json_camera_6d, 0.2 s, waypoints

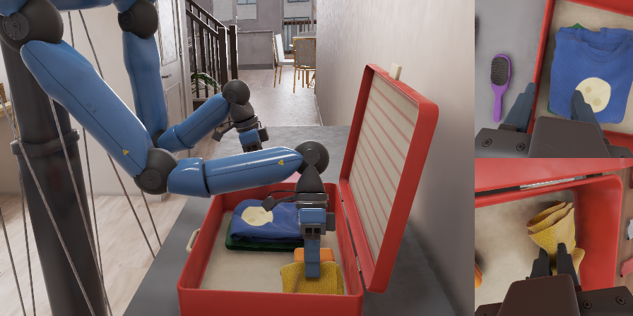R 148 223 847, 0 99 -10, -11 -10 -99, 13. L 69 31 1196, 32 91 27, -11 32 -94, 52. Base. Camera 574, -4 -95 -32
{"right": {"position": [0.148, 0.223, 0.847], "rotation": [0.994, -0.009, -0.109, -0.109, -0.102, -0.989], "gripper": 0.013}, "left": {"position": [0.069, 0.031, 1.196], "rotation": [0.940, -0.274, -0.203, -0.109, 0.324, -0.940], "gripper": 0.052}, "base": [0.000, 0.000, 0.000]}

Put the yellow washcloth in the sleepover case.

{"right": {"position": [0.150, 0.231, 0.860], "rotation": [0.994, -0.011, -0.111, -0.111, -0.123, -0.986], "gripper": 0.008}, "left": {"position": [0.058, 0.024, 1.226], "rotation": [0.939, -0.275, -0.205, -0.109, 0.327, -0.939], "gripper": 0.052}, "base": [0.000, 0.000, 0.000]}
